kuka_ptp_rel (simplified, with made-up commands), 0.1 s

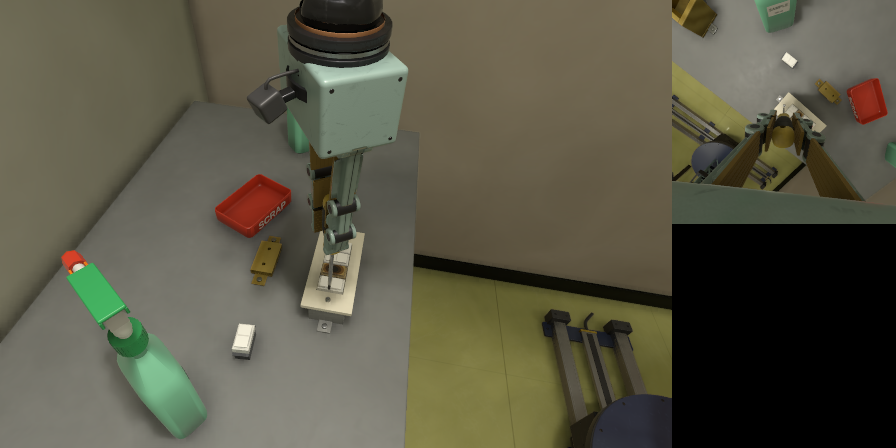R joints 2 52 79 0 49 145, 950 -37 241, -1 0 -100, 54 -84 -1, 31. Torso joints 205. Base. Camera 903 312 631, 8 -67 -74, -98 -17 5

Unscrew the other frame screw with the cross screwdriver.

PTP_REL {A1 0.03, A2 -0.09, A3 0.22, A4 0.13, A5 -0.31, A6 6.58}
GRIP(0.2)
